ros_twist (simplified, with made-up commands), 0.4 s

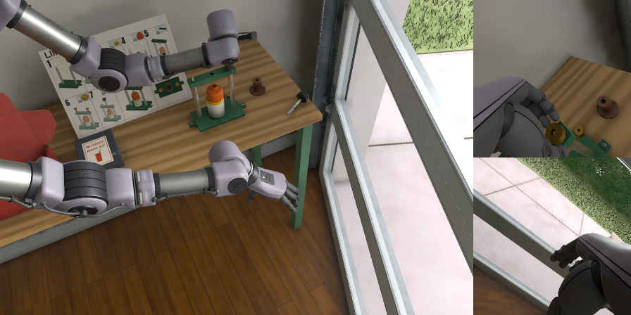R 622 23 63, 0 0 -100, 100 0 0, 96, tips 15 -12 123, 26 105 124, 5 106 125, -16 106 122, -40 102 103. L 533 447 198, 1 -1 -100, 10 -99 1, 33, tips 15 -23 124, 23 -71 126, 5 -71 125, -11 -40 66, -27 -38 60. Base. Camera 566 -571 961, -3 64 -77, 100 -4 -7

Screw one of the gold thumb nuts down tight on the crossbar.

right_twist: {linear: {x: 0.000, y: 0.000, z: 0.000}, angular: {x: 0.00, y: 0.00, z: 0.00}}
right_gripper: {position: 0.096}
right_thumb: {thumb_x: 0.000, thumb_y: 0.000, thumb_z: 0.000}
right_index: {index_x: 0.000, index_y: 0.000, index_z: 0.000}
right_middle: {middle_x: 0.000, middle_y: 0.000, middle_z: 0.000}
right_ring: {ring_x: 0.000, ring_y: 0.000, ring_z: 0.000}
right_little: {little_x: 0.000, little_y: 0.000, little_z: 0.000}
left_twist: {linear: {x: 0.000, y: 0.000, z: 0.002}, angular: {x: 0.00, y: -0.01, z: 0.32}}
left_gripper: {position: 0.019}
left_thumb: {thumb_x: 0.000, thumb_y: -0.015, thumb_z: 0.000}
left_index: {index_x: -0.001, index_y: 0.009, index_z: -0.001}
left_middle: {middle_x: 0.000, middle_y: 0.017, middle_z: 0.000}
left_ring: {ring_x: 0.000, ring_y: 0.000, ring_z: 0.000}
left_little: {little_x: 0.000, little_y: 0.000, little_z: 0.000}
cmd_vel: {linear: {x: 0.000, y: 0.000}, angular: {z: 0.000}}
